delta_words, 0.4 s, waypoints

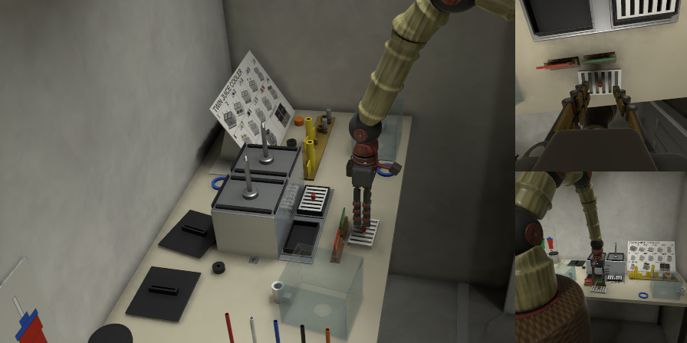R 189 1085 1287, 0 100 0, 35 0 94, 50. Base. Camera 1164, -6 58 81, 100 10 0

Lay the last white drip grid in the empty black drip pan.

R right 4 down 12 near 5 tipaway 0 B500500500
